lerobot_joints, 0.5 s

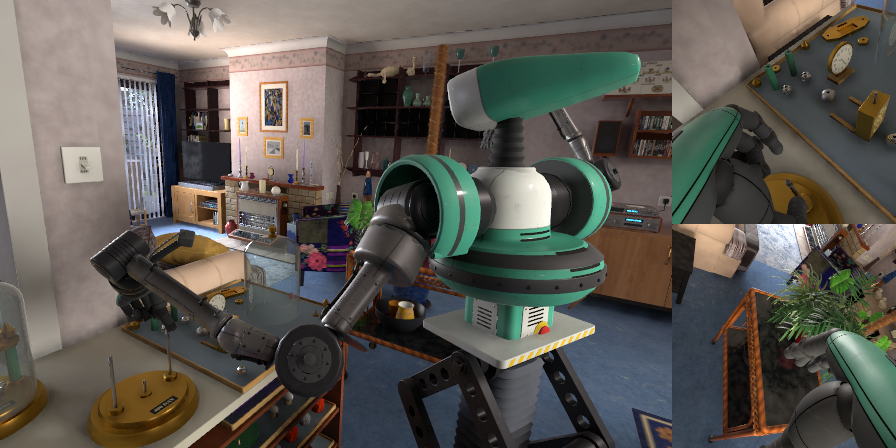R joints 102 78 -40 99 -94 112 -163, 380 -426 1332, 0 -1 -100, 100 -1 0, 96, tips 15 -12 123, 21 106 124, 4 106 125, -13 107 122, -28 104 102. L joints -13 41 62 93 73 -94 -19, 295 596 964, 2 -35 -94, -99 -16 4, 30, tips 18 -17 115, 15 -80 118, 6 -43 74, -10 -40 66, -21 -39 60. Torso joints 296. Base. Camera -447 641 1332, 85 -48 -22, -48 -87 4
{"right_j1.pos": 101.9, "right_j2.pos": 77.5, "right_j3.pos": -39.9, "right_j4.pos": 98.5, "right_j5.pos": -94.1, "right_j6.pos": 112.2, "right_j7.pos": -162.5, "right_grip.pos": 100, "right_thumb_x.pos": 15.0, "right_thumb_y.pos": -12.1, "right_thumb_z.pos": 123.1, "right_index_x.pos": 21.1, "right_index_y.pos": 105.6, "right_index_z.pos": 124.2, "right_middle_x.pos": 4.0, "right_middle_y.pos": 106.3, "right_middle_z.pos": 125.3, "right_ring_x.pos": -12.5, "right_ring_y.pos": 106.7, "right_ring_z.pos": 121.6, "right_little_x.pos": -28.1, "right_little_y.pos": 104.4, "right_little_z.pos": 102.2, "left_j1.pos": -13.4, "left_j2.pos": 41.4, "left_j3.pos": 61.9, "left_j4.pos": 92.5, "left_j5.pos": 73.1, "left_j6.pos": -94.0, "left_j7.pos": -19.0, "left_grip.pos": 31, "left_thumb_x.pos": 17.7, "left_thumb_y.pos": -16.9, "left_thumb_z.pos": 114.5, "left_index_x.pos": 14.8, "left_index_y.pos": -79.8, "left_index_z.pos": 118.2, "left_middle_x.pos": 6.3, "left_middle_y.pos": -43.4, "left_middle_z.pos": 73.9, "left_ring_x.pos": -10.1, "left_ring_y.pos": -40.3, "left_ring_z.pos": 65.8, "left_little_x.pos": -21.3, "left_little_y.pos": -39.0, "left_little_z.pos": 59.6, "t1.pos": 296.3, "forward.pos": 0.0, "left.pos": 0.0, "turn_left.pos": 0.0}

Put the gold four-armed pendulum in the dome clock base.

{"right_j1.pos": 101.9, "right_j2.pos": 77.6, "right_j3.pos": -39.9, "right_j4.pos": 98.5, "right_j5.pos": -94.1, "right_j6.pos": 112.2, "right_j7.pos": -162.5, "right_grip.pos": 100, "right_thumb_x.pos": 14.9, "right_thumb_y.pos": -12.0, "right_thumb_z.pos": 123.1, "right_index_x.pos": 21.1, "right_index_y.pos": 105.6, "right_index_z.pos": 124.3, "right_middle_x.pos": 3.9, "right_middle_y.pos": 106.3, "right_middle_z.pos": 125.3, "right_ring_x.pos": -12.6, "right_ring_y.pos": 106.7, "right_ring_z.pos": 121.6, "right_little_x.pos": -28.2, "right_little_y.pos": 104.3, "right_little_z.pos": 102.2, "left_j1.pos": -13.4, "left_j2.pos": 41.4, "left_j3.pos": 61.9, "left_j4.pos": 92.6, "left_j5.pos": 73.1, "left_j6.pos": -94.0, "left_j7.pos": -19.0, "left_grip.pos": 73, "left_thumb_x.pos": 15.1, "left_thumb_y.pos": 12.1, "left_thumb_z.pos": 122.9, "left_index_x.pos": 15.3, "left_index_y.pos": -105.3, "left_index_z.pos": 123.7, "left_middle_x.pos": 6.3, "left_middle_y.pos": -43.5, "left_middle_z.pos": 73.7, "left_ring_x.pos": -10.2, "left_ring_y.pos": -41.0, "left_ring_z.pos": 65.0, "left_little_x.pos": -21.5, "left_little_y.pos": -39.3, "left_little_z.pos": 59.1, "t1.pos": 296.2, "forward.pos": 0.1, "left.pos": 0.2, "turn_left.pos": 0.0}
